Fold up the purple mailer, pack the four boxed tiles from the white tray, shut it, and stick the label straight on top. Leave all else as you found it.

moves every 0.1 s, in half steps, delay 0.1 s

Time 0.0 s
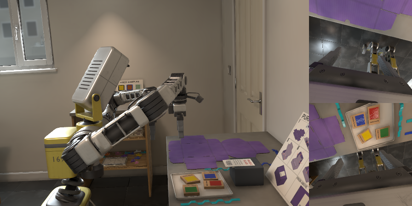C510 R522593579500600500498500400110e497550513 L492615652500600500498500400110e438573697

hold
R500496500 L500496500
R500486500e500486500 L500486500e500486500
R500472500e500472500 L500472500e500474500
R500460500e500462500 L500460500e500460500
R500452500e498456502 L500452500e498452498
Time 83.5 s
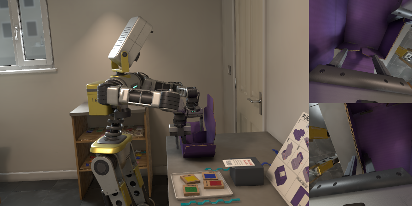C510 R528636669501599514600499500023e514561594 L548624697501600500400501500076e530575767

R505400479500504502500e488438469 Le498504500
R519426457505524505500
R532456437509546507500
R539472428509558509500
R541474428509560509491
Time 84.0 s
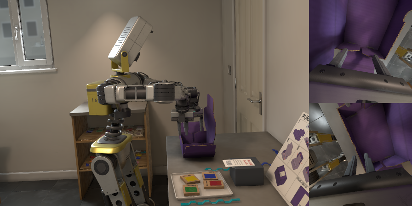C510 R532616658501598518597503477023e509550583 L548624697501600500400501500076e531574767

R539478426509560509500
R532482425509560509500e452494444
R528488422509560509500e448492446
R521492418509560509500
R517496417509560507500
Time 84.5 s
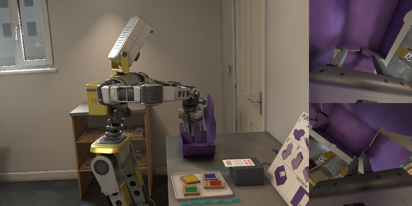C510 R541611638506597525569514429014e496549568 L548624697501600499400501500076e531574767

R517496419509558507500
R516500419509558509500
R516498419509558509500
R514498422509560507500e450498472
R514500423511556507500e450498474
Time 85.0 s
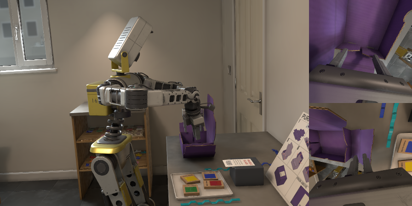C510 R545609613515595528515526405014e479550555 L548624697501600500400501500076e531575767

R515514427521534505500
R515534433531512504500
R510558454530500500500
R506568483524498499500
R503558520516500500500
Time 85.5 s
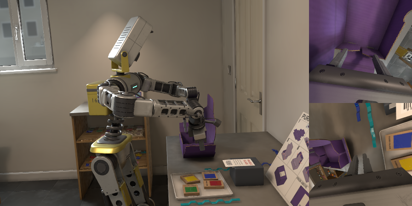C510 R547620600518586547500548412014e471558552 L548624697501600500400501500076e531574767

R502540542508500501500
R501520534
R502508512500500500500
hold
hold
